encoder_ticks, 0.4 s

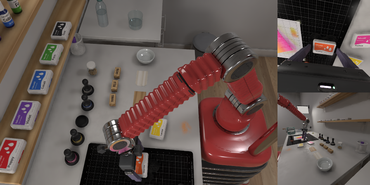R joints -29 26 99 8 68 25, 442 275 40, -26 1 -97, 1 -100 -1, 115. Camera 413 553 975, 6 -55 -83, -100 -9 -1
1717,2342,3174,2140,2824,2328,115

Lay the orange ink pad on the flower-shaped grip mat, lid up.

1718,2295,3126,2136,2919,2342,115
